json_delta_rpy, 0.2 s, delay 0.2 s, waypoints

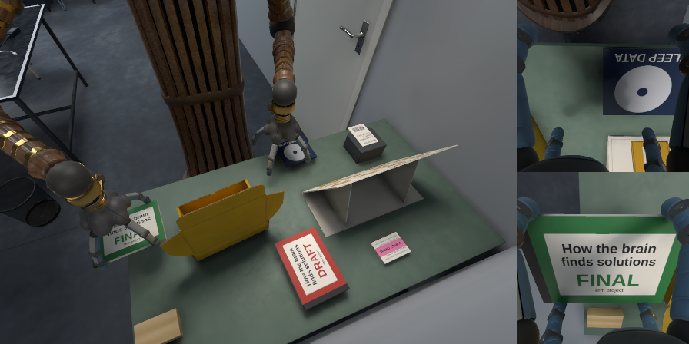R 527 -312 116, 1 0 -100, 56 83 1, 195, tips 0 -114 175, 110 -4 177, -4 110 177, -111 2 177. L 295 252 68, 0 0 -100, -80 60 0, 195, tips 0 116 175, 116 0 175, 0 -116 176, -116 0 175. Base. Camera 925 29 849, -57 12 -81, 23 97 -2

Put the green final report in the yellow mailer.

{"right": {"position": {"x": -42.0, "y": 20.7, "z": -0.8}, "rotation": {"roll": -0.1, "pitch": 0.4, "yaw": -0.8}, "grip": 0.97, "thumb": {"thumb_x": -1.0, "thumb_y": 27.5, "thumb_z": 7.2}, "index": {"index_x": -39.0, "index_y": 16.5, "index_z": 6.0}, "middle": {"middle_x": 17.1, "middle_y": -33.8, "middle_z": 5.9}, "ring": {"ring_x": 35.1, "ring_y": -23.3, "ring_z": 5.0}}, "left": {"position": {"x": 0.4, "y": 0.2, "z": -0.3}, "rotation": {"roll": 0.1, "pitch": 0.0, "yaw": 0.0}, "thumb": {"thumb_x": 0.0, "thumb_y": -0.3, "thumb_z": 0.5}, "index": {"index_x": 0.4, "index_y": 0.0, "index_z": -0.2}, "middle": {"middle_x": 0.0, "middle_y": 0.5, "middle_z": -0.4}, "ring": {"ring_x": -0.4, "ring_y": 0.0, "ring_z": -0.2}}, "base": {"forward": 0.0, "left": -0.1, "turn_left": 0.0}}
